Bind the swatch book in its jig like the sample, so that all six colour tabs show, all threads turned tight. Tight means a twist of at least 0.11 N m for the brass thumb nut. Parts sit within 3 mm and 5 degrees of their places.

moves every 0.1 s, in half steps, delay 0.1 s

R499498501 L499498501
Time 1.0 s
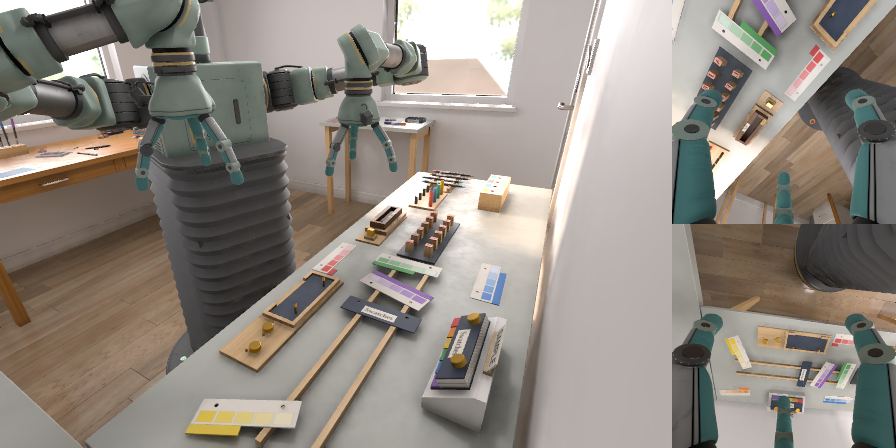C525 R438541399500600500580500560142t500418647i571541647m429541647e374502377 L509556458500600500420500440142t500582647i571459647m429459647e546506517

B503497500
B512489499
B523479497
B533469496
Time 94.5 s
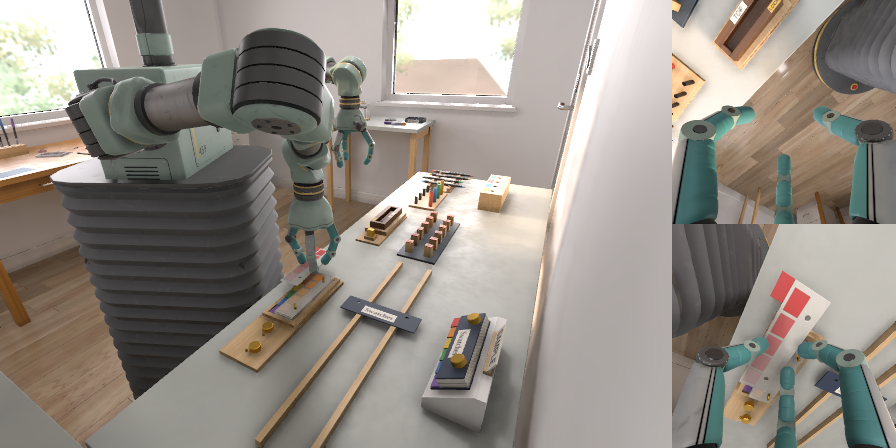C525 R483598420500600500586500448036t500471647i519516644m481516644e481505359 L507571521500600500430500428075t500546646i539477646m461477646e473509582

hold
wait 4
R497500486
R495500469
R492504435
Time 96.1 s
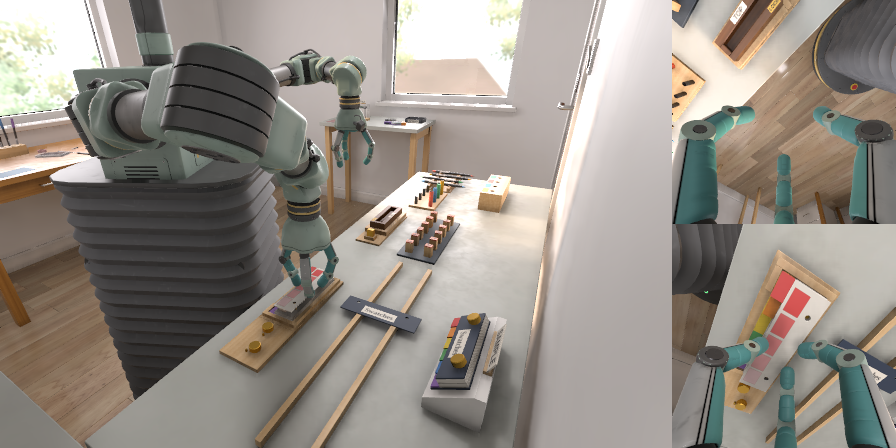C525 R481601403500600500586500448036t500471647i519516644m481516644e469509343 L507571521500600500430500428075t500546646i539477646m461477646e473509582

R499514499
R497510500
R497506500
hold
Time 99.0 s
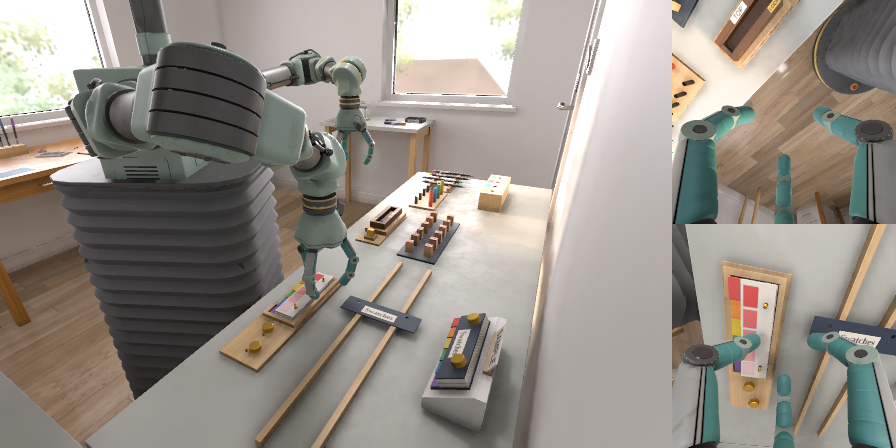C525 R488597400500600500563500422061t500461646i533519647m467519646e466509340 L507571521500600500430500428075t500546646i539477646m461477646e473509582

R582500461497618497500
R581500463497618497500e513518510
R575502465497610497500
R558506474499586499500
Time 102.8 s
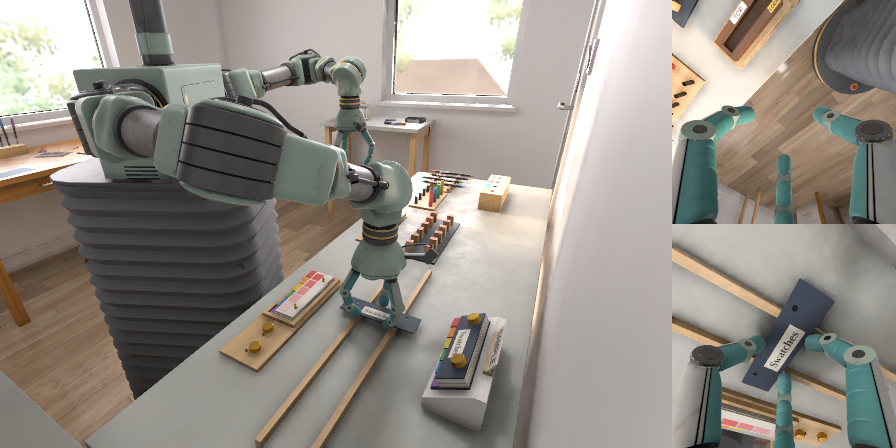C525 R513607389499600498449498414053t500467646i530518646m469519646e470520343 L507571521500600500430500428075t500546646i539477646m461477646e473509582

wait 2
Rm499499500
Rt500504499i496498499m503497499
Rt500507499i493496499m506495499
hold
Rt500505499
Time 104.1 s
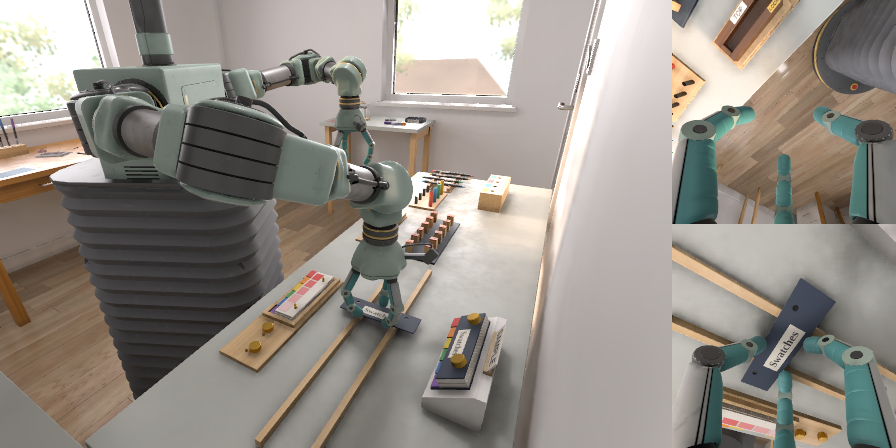C525 R513606389498600499449498414047t500469646i527518646m474517646e470520342 L507571520500600500430500428075t500546646i539477646m461477646e473509582

R496464499499502499500m502497499
R493454501499510499500t500505499i497497499m503497499
R484452507499524499500
R472462517500554500500
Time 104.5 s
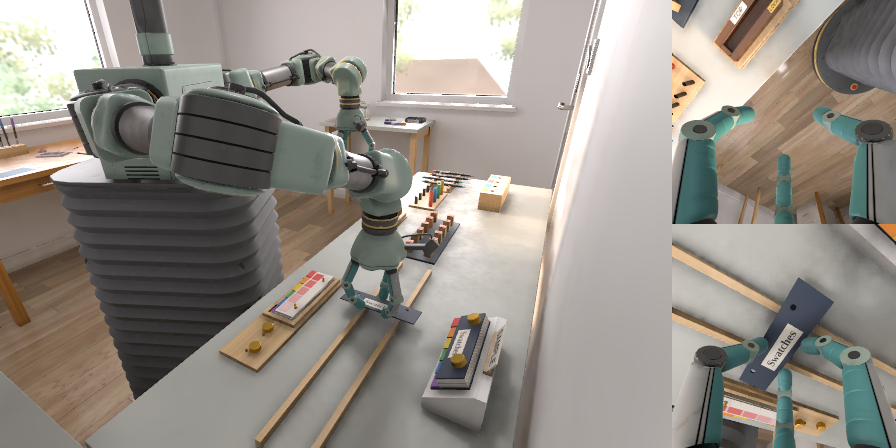C525 R513601389499600498446498416042t500471646i525516645m477515645e469517342 L507571520500600500430500428075t500546646i539477646m461477646e473509582

R457474525501584499500
R446486531501606499500
R440494533499616499500
R439496535499620499500
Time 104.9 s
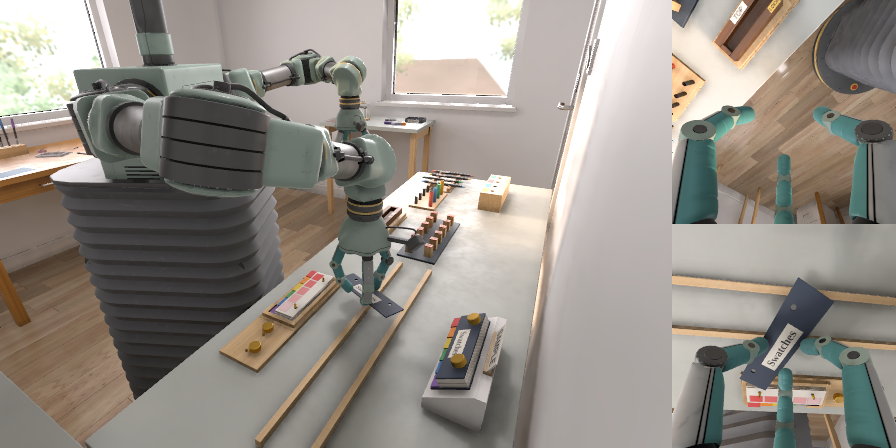C525 R506597393499600499413499451041t500471646i525516645m478515645e467517340 L507571520500600500430500428075t500546646i539477646m461477646e473509582

R439500535499622499500
R442500535501620499500e497528497
R443502533501612499500e499530499
R456504526500588500500
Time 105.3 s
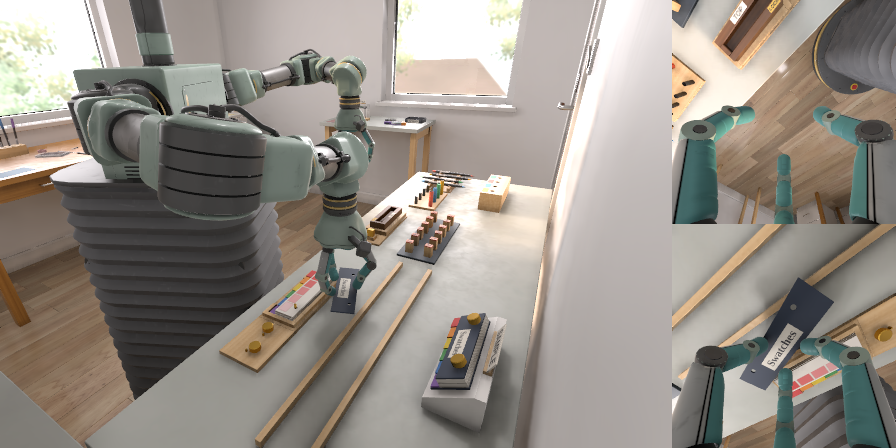C525 R496597399500600500402500519041t500471646i524516645m478515645e466521338 L507571520500600500430500428075t500546646i539477646m461477646e473509582

R469508517500560500500
R484504510500532500500
hold
hold
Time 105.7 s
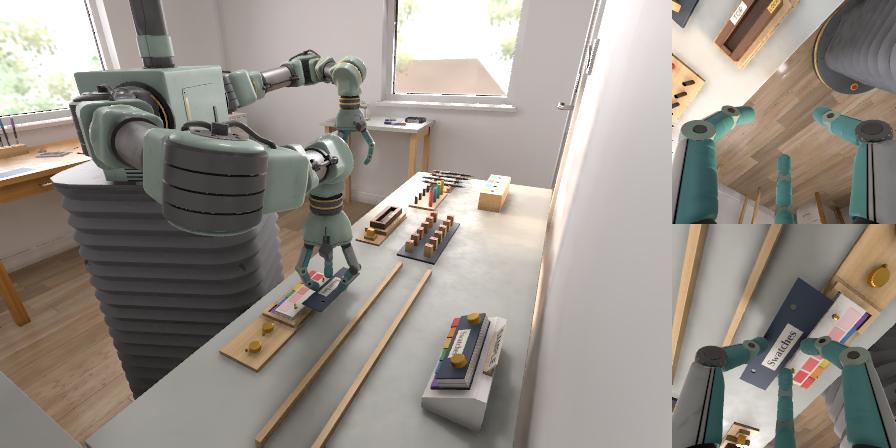C525 R491598402500600500414500552041t500471646i524516645m478515645e466525338 L507571520500600500430500428075t500546646i539477646m461477646e473509582

hold
hold
R499498499
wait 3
R487500501
R473500507501498499500
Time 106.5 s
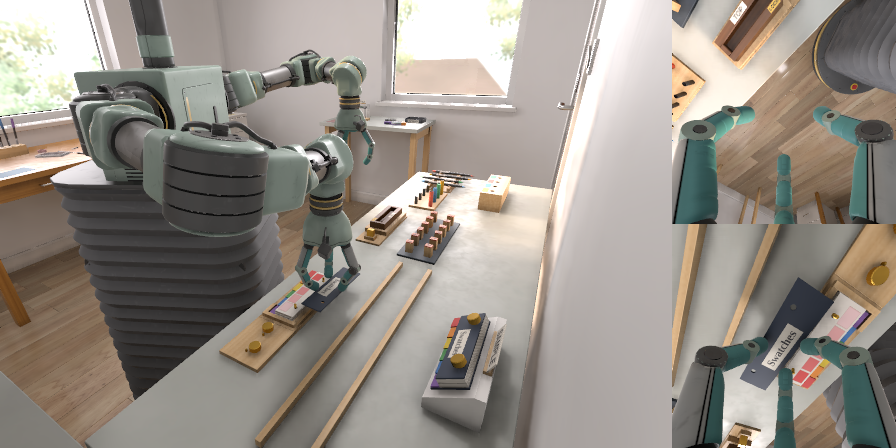C525 R491598402500600500415500552041t500471646i524516645m478515645e466526338 L507571520500600500430500428075t500546646i539477646m461477646e473509582

R446502514503498497500
R426504519504496496500
R428504518
R446502514504496499500
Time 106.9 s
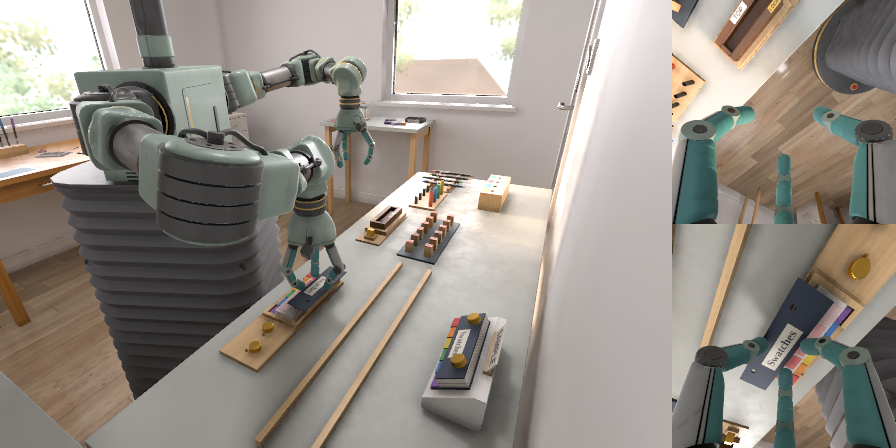C525 R482599405501600501414500551041t500471646i524516645m478515645e464527337 L507571520500600500430500428075t500546646i539477646m461477646e473509582

R470504507
R486508503
R496510501500500500500
R497510500
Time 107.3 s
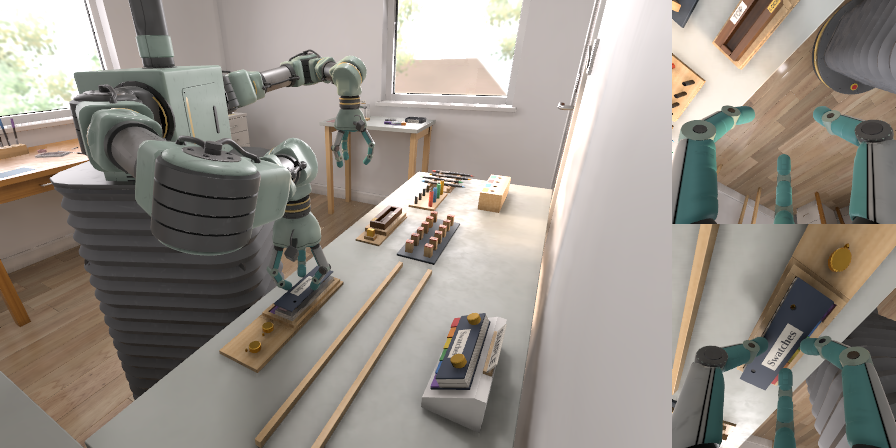C525 R477600406501600503413500550041t500471646i524516645m478515645e463529337 L507571520500600500430500428075t500546646i539477646m461477646e473509582

R499510499
R499510499
R499508499
hold
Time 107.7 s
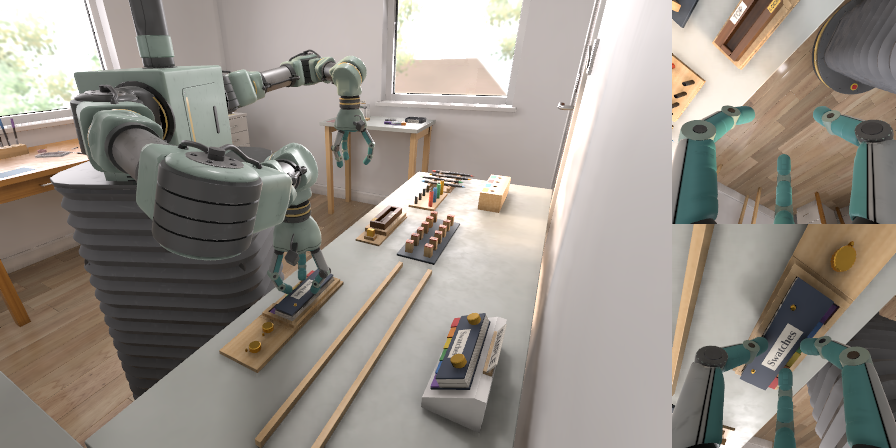C525 R477602406502600503413500550041t500471646i524516645m478515645e463531337 L507571520500600500430500428075t500546646i539477646m461477646e473509582

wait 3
Rt500502499i500498500m499498500
Rt500497500i504501501m495501501
Rt500494500i506502501m492503501
Rt500493500i507503501m491503501
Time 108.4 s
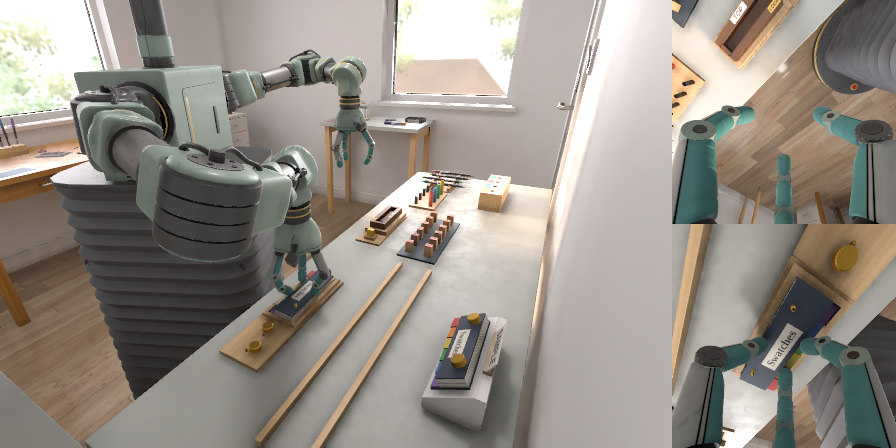C525 R477603406502600503413500550042t500470646i525515645m477515645e463531337 L507571520500600500430500428075t500546646i539477646m461477646e473509582

Rm494502501
Rt500498500
Rm499501500
hold
R497496500
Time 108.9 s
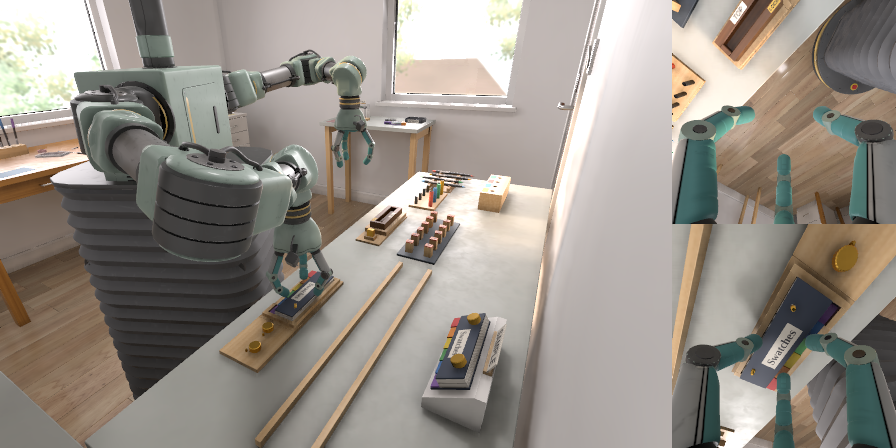C525 R477603406502600503413500550057t500464646i531518646m469518646e463531337 L507571520500600500430500428075t500546646i539477646m461477646e473509582

hold
R497492500
R497488500
R500484500
R500480500
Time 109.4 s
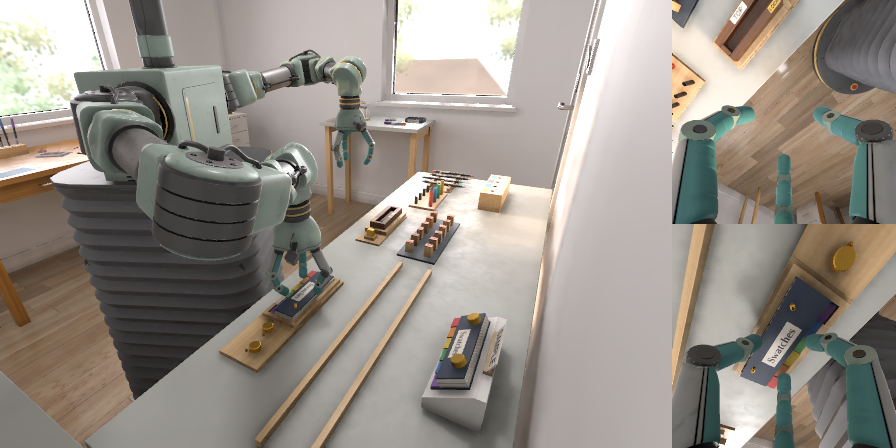C525 R477602406502600503413500550057t500464646i531518646m468518646e463531337 L507571520500600500430500428075t500546646i539477646m461477646e473509582

R497472500
R497462500499500501500
R497434500
R500412500496500501500
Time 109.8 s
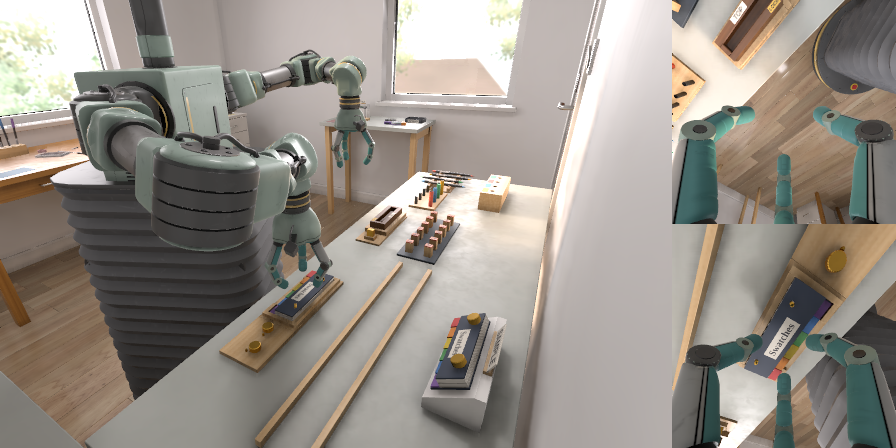C525 R477597406501600502413500550057t500464646i531518646m468518646e464528337 L507571520500600500430500428075t500546646i539477646m461477646e473509582

R499414501496500501500e507438504
R499434501
R497464500
hold
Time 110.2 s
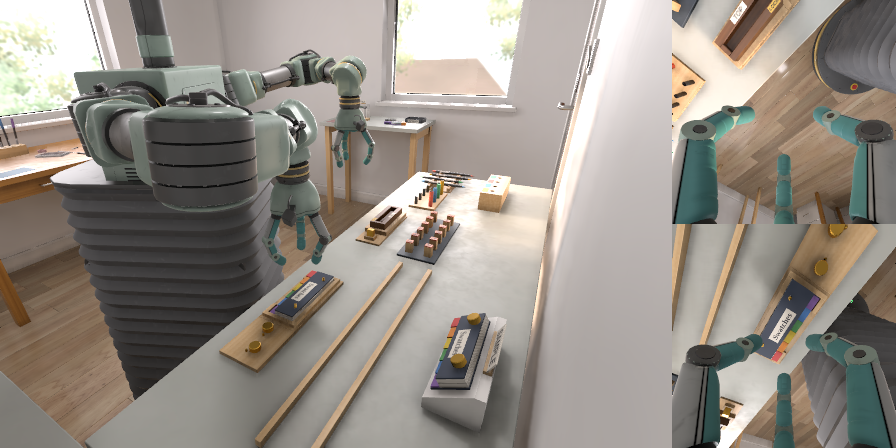C525 R477584406501600500413500550057t500464646i531518646m468518646e464519337 L507571521500600500430500428075t500546646i539477646m461477646e473509582

hold
R499498499
hold
Re503500503 Le503498497
R497492500e503494503 L497490500e503492497
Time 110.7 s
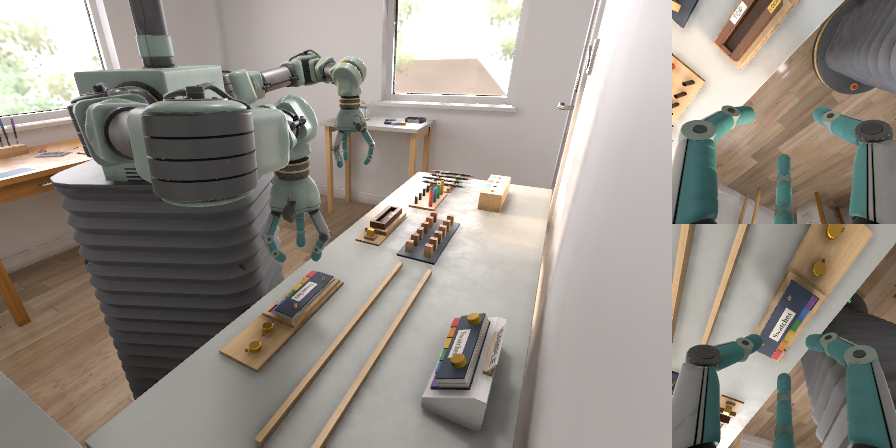C525 R477583406500600500413500550057t500464646i531518646m468518646e464517337 L507571520500600500430500428075t500546646i539477646m461477646e473509582

R497482500e503484503 L497480500e503482497
R497468500e501470501 L499466499e504468499
R497454500500500500500e501458501 L499454499e504456499
R499442499e501446501 L499442499e503446497
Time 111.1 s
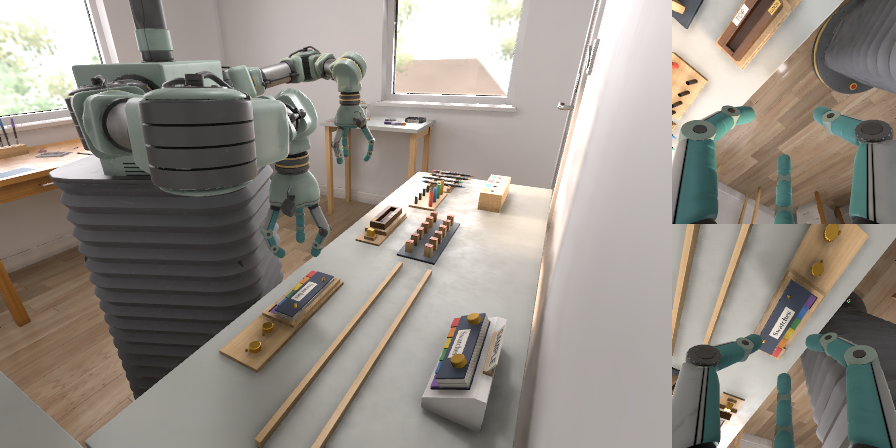C525 R477580406500600500413500550057t500464646i531518646m468518646e465515337 L507567520500600500430500428075t500546646i539477646m461477646e473507582

R499434499e501442501 L497434500e503444497
R499434499e501442501 L497434500e503444497
R497438500e501444501 L497438500e503444497
R497440500e501444501 L497440500e503442497
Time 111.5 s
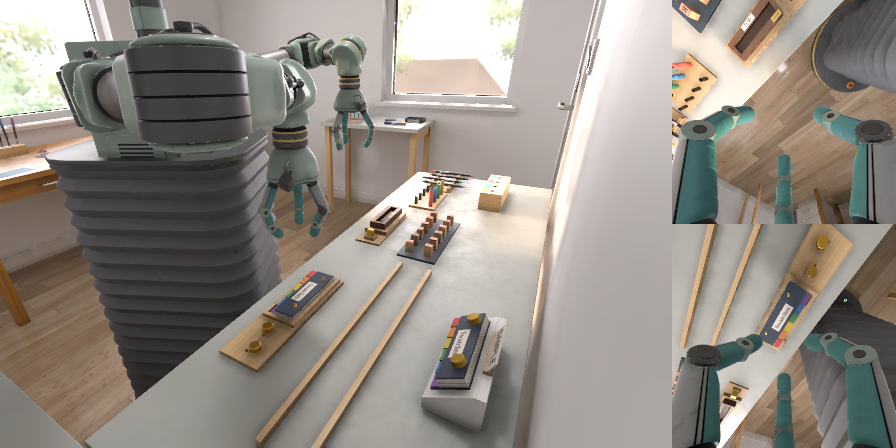C525 R477569406500600500413500550057t500464646i531518646m468518646e464505337 L507556520500600500430500428075t500546646i539477646m461477646e473497582

R497442500e501444501 L497442500e503444497
R499442501e501444501 L497442500e503444497
R499448501e501448501 L497446500e503448497
R497450500e501452501 L499450499e503452497
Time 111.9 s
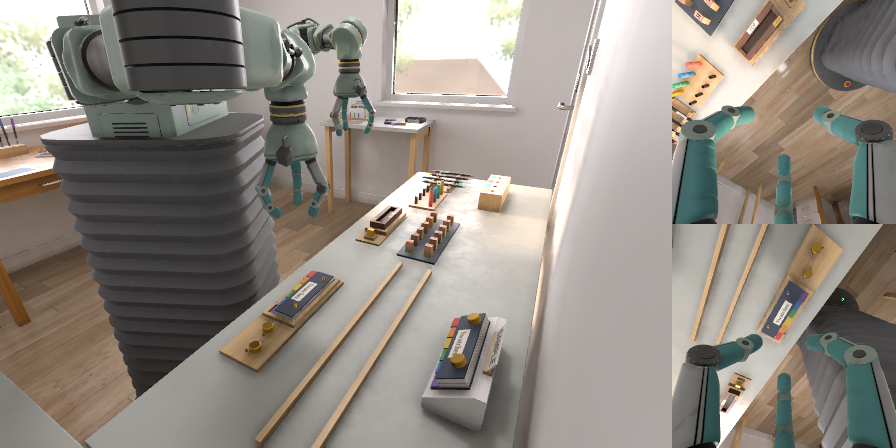C525 R477559406500600500413500550057t500464646i531518646m468518646e464495337 L507547521500600500430500428075t500546646i539477646m461477646e473487582

R499454499e500456500 L499454499e504456496
R499454499e500458500 L499454499e504458496
R499458499e501462501 L497458500e504460499
R497452500e501454501 L497450500e503454497
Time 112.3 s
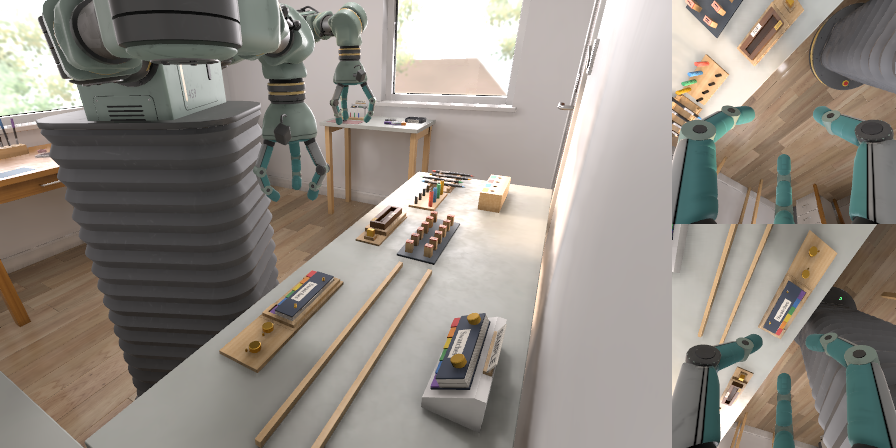C525 R478551406500600500413500550057t500464646i531518646m468518646e464487337 L507539520500600500430500428075t500546646i539477646m461477646e473479582

R497454500e501456501 L497452500e503454497
R497454500e501456501 L497454500e503456497
R497456500e501460501 L497456500e506458497
R497454500e501456501 L499454499e506454497
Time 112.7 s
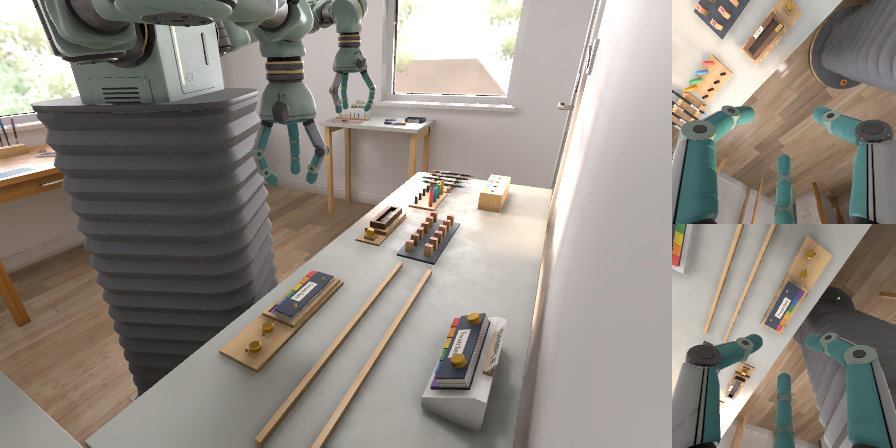C525 R477544406500600500413500550057t500464646i531518646m468518646e464480337 L507531521500600500430500428075t500546646i539477646m461477646e473471582

R497458500e501454501 L499456499e506452497
R497468500 L497468500e506464497
R497482500e501480501 L496482499e504482499
Le504494496
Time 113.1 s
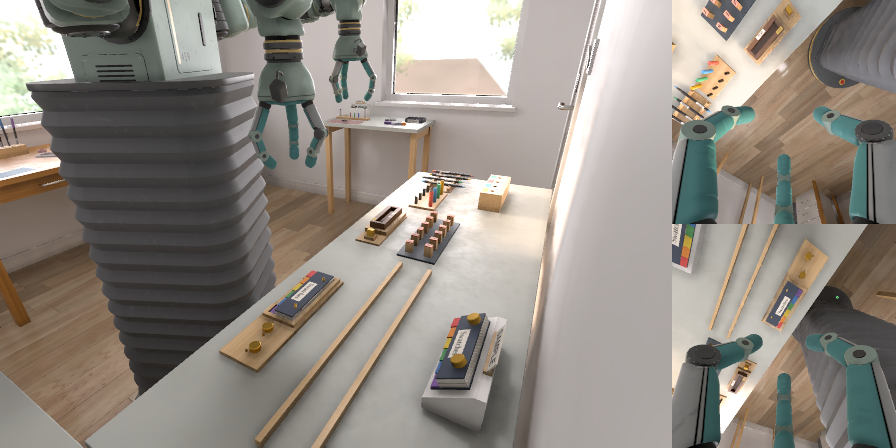C525 R477537406500600500413500550057t500464646i531518646m468518646e465472338 L507525521500600500430500428075t500546646i539477646m461477646e473464582

hold
R499496499
hold
L497494500
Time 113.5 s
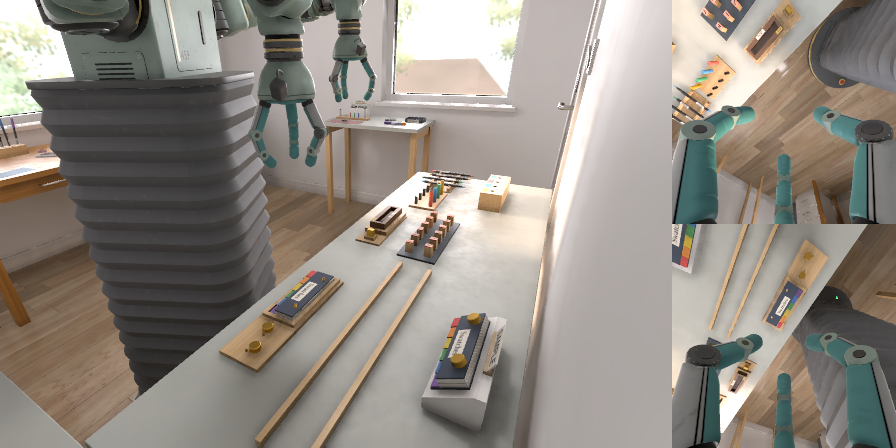C525 R478537406500600500413500550057t500464646i531518646m468518646e465471338 L507525520500600500430500428075t500546646i539477646m461477646e474463582

hold
B501501496
B501502491
B501502490
hold
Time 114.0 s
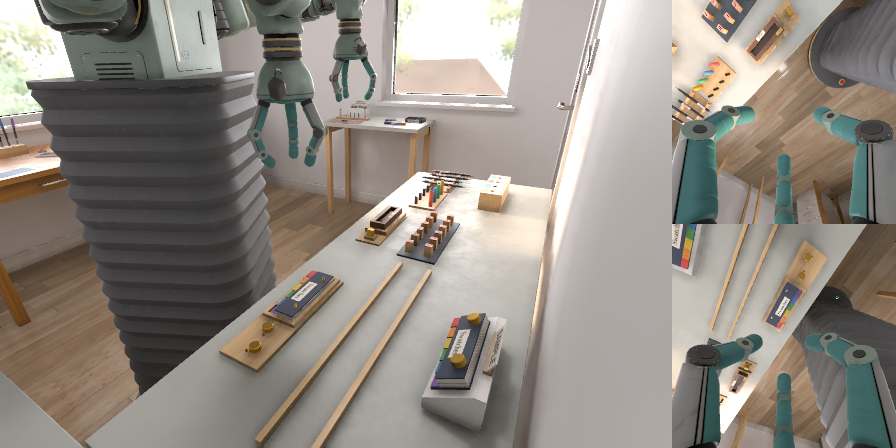C525 R477537406500600500414500551057t500464646i531518646m468518646e463471337 L508525520500600500429500429075t500546646i539477646m461477646e475463582

hold
hold
hold
hold
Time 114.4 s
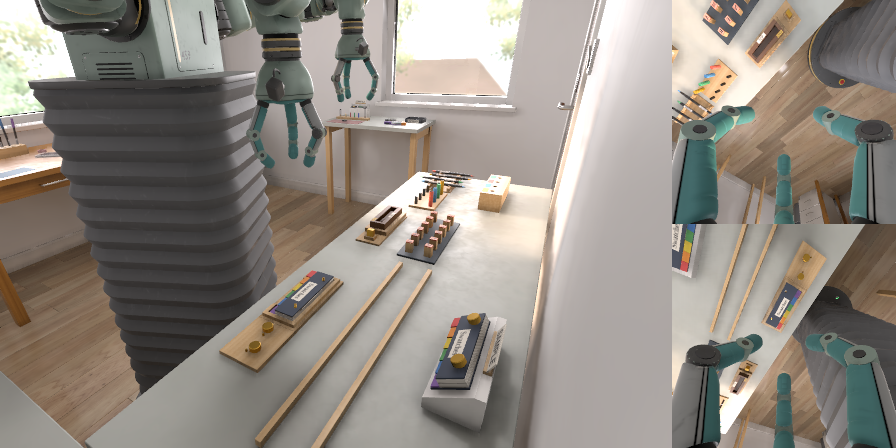C525 R477537405500600500414500551057t500464646i531518646m468518646e462471337 L509525519500600500429500430075t500546646i539477646m461477646e476463581

hold
R494500494500488500500t500504500i497498500m503498500
R492506486500472500500t500511500i490494500m510494500
R489522469500438500500t500506499i493496498m507496498
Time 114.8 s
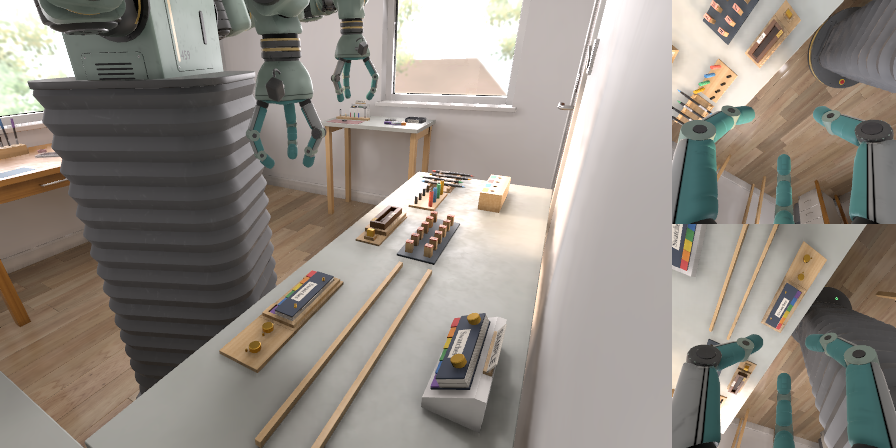C525 R477537405500600500413500549054t500466646i530518646m470518646e462471337 L509525519500600500429500430075t500546646i539477646m461477646e476463581

R486540452500406500500t500501500i499499500m501499500
R481562440500380500500t500503500i497498500m503498500
R474578436500368500500t500510498i489494497m511494497
R464590435500364500500t500502501i499499501m501499501e447518466
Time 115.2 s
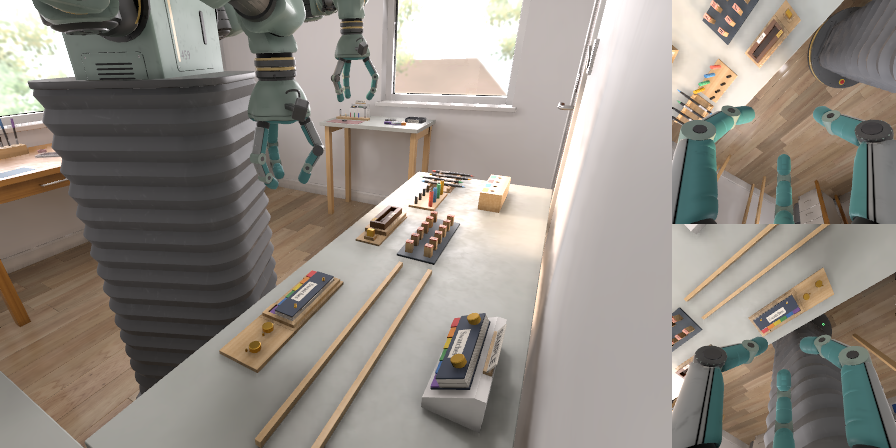C525 R474545397500600500400500496041t500472646i525514646m475514646e456472332 L508525519500600500429500430075t500546646i539477646m461477646e476463581

R457600436500364500500t500503499i496497499m505497499e451522467
R455608437500364500500t500511496i487492494m513492494e454524473
R460614439501364499500t500503499i497498499m504498499e452542477
R462622439501364499500t500507498i491495497m508495497e448562478
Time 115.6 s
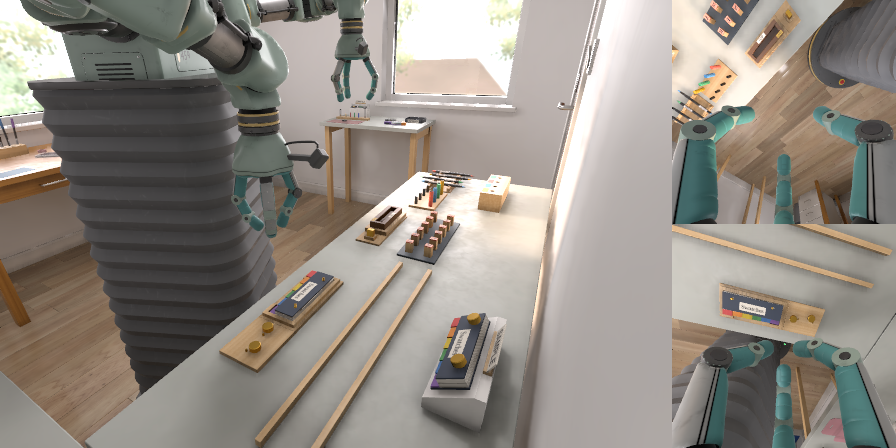C525 R468563386500600500434500425018t500481644i514508643m486508643e447476326 L508524519500600500429500430075t500546646i539477646m461477646e476463581

R464628437500364500500t500492503i509506504m491506504e446572480
R465632436500366500500i508505504e451574487
R469628440500374500500e458568491 L497498500
R475600455500400500500e472552497
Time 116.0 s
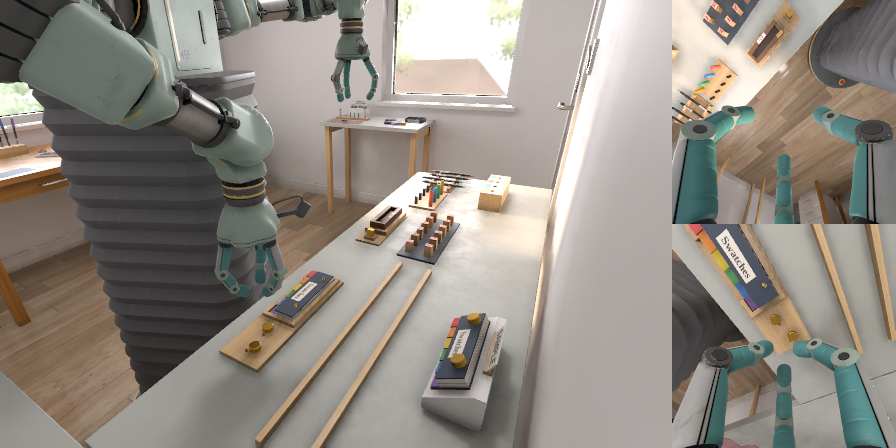C525 R463582377500600500498500400026t500478646i518510645m483510645e438487322 L508525519500600500429500430075t500546646i539477646m461477646e476463581

R482568470501432499500e487532501
R492532486501464499500
R494512494
hold
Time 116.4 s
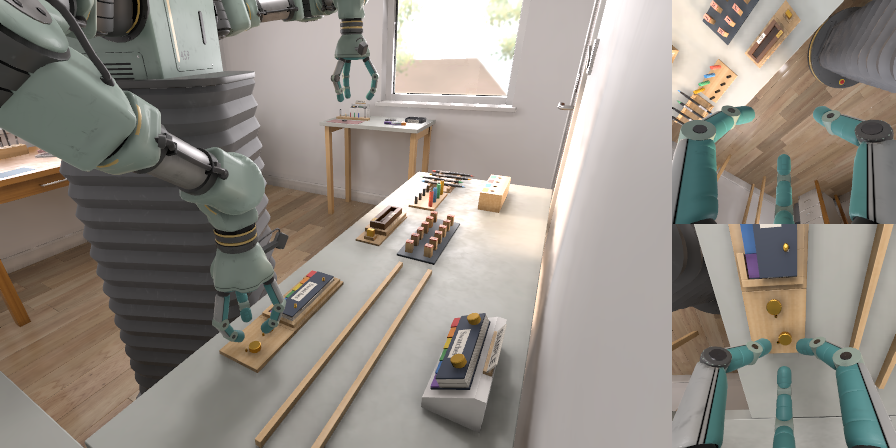C525 R460597370500600500544501410034t500475646i521512647m479513646e434493322 L508525519500600500429500430075t500546646i539477646m461477646e476463581

hold
Rm499500501
Rt500492503i507504502m492504503
Rt500476506i523513505m477513506
Rt500457504i537521503m461522503
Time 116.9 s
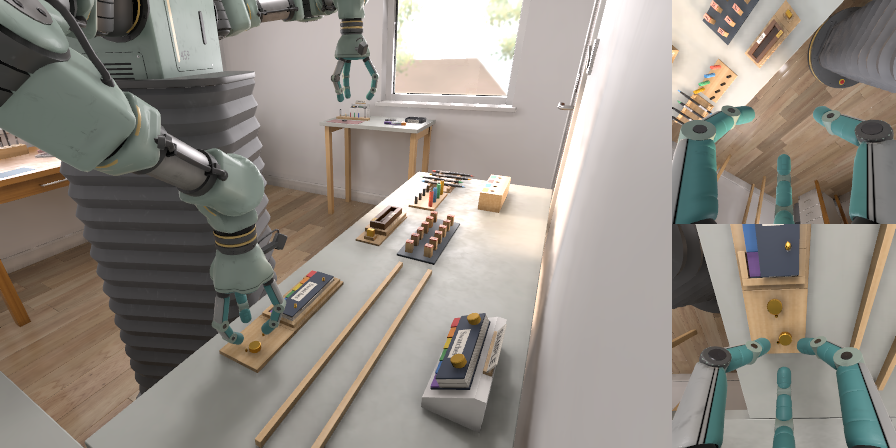C525 R460597370500600501546501411041t500471648i524514648m475515648e434494322 L508525519500600500429500430075t500546646i539477646m461477646e476463581

Rt500454498i542524498m461523498
Ri531518495m470517494
Rt500481495
Rt500491497
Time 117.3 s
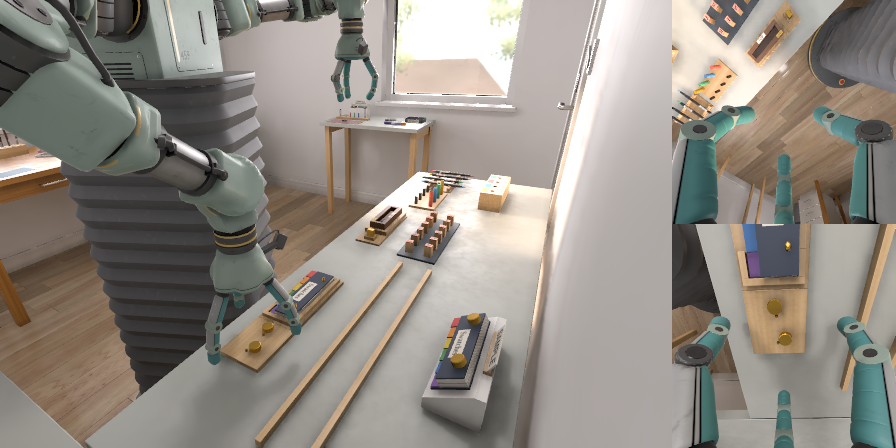C525 R460597370500600501546501411138t500423648i567539648m434538648e434494322 L508525519500600500429500430075t500546646i539477646m461477646e476463581

Rm497502499
hold
Rt500505500i500500499m503499500
Rt500510503i491495503m511494504
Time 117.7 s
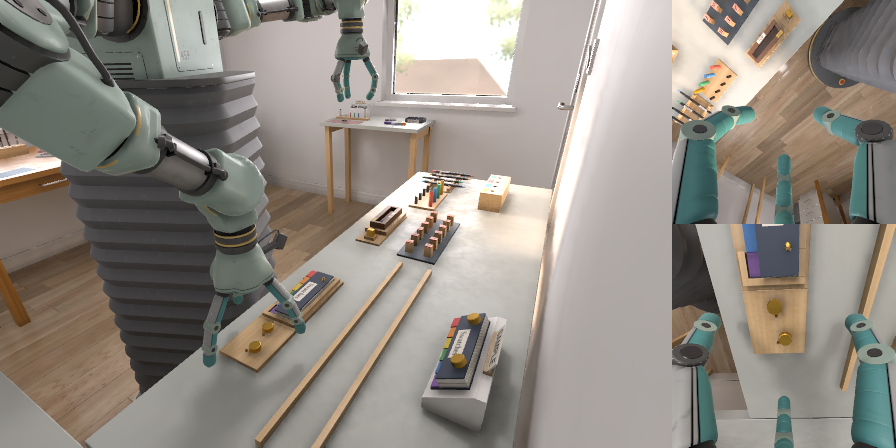C525 R460597370500600501545501411142t500417646i571541647m429541646e434493322 L508525519500600500429500430075t500546646i539477646m461477646e476463581

Rt500524507i484491505m516490505
Rt500524506i484491505m516490504
Rt500524504i483490503m516490503
Rt500520502i483490502m517490502
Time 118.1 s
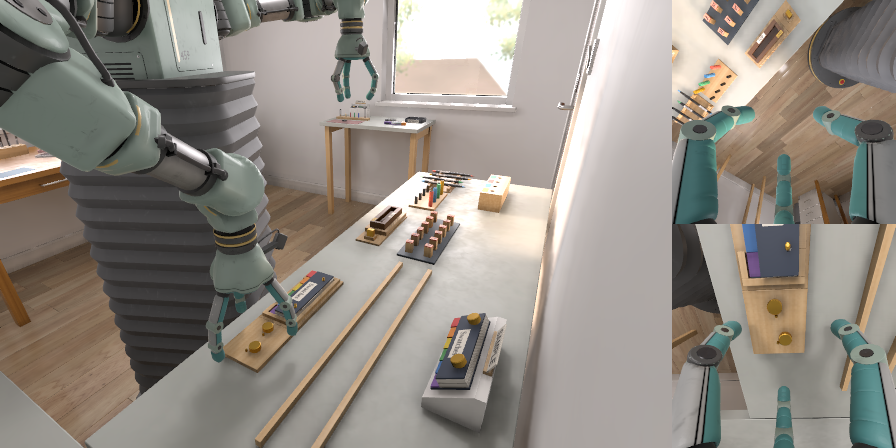C525 R460597370500600501545501411109t500441653i556533651m445531651e434493322 L508525519500600500429500430075t500546646i539477646m461477646e476463581

Rt500517500i483490501m517491500
Rt500513499i483490500m517491500
Rt500509498i485491498m516491498
Rt500509497i488493498m513492498
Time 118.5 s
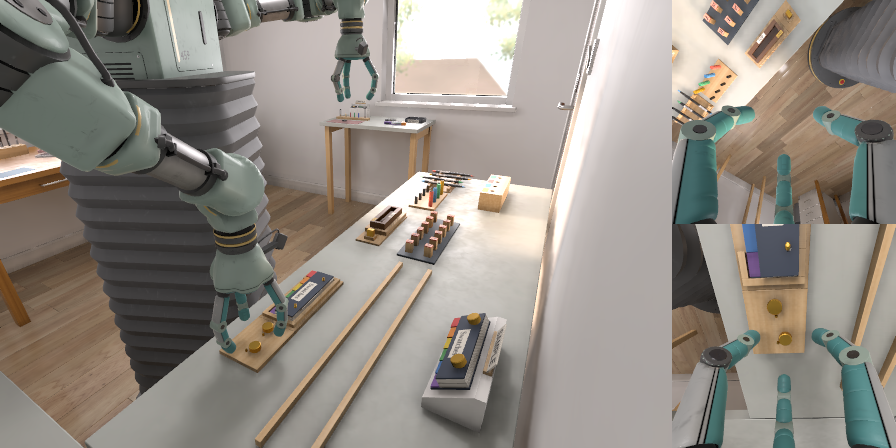C525 R460597370500600501545501411066t500461653i537521652m464521652e434493322 L508525519500600500429500430075t500546646i539477646m461477646e476463581

Rt500510496i491495497m509495497
Rt500510495i493496497m506496497
Rt500508496i494497497m505497497
Ri495497497
